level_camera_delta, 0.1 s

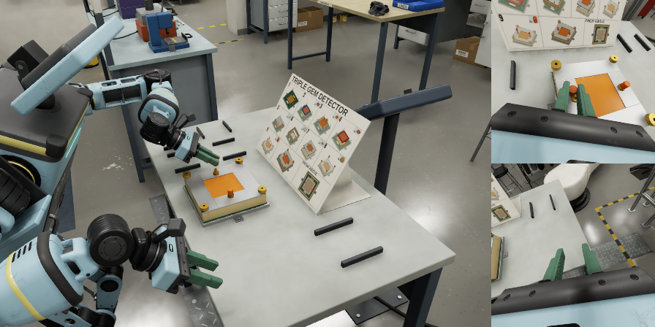R -93 581 516, 75 64 18, 24 0 -97, 34. L -131 654 1039, 81 58 -1, -2 1 -100, 15. Base. Camera 749, -3 54 84, 100 5 0

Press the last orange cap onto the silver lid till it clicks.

R500500501 L497500489499502500485
